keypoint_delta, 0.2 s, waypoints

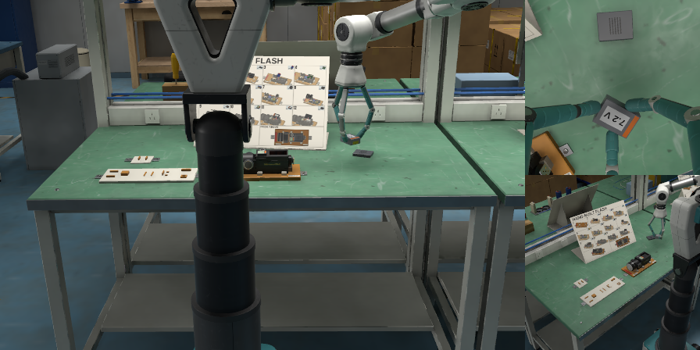R 233 506 1633, 0 100 0, 52 0 -85, 34, tips 0 -22 199, 22 12 199, -21 12 199. Base. Camera 1398, -1 35 94, 100 2 0

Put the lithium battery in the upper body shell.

R460480490528499493472499506t500506498i489494497m511495497 B500500500
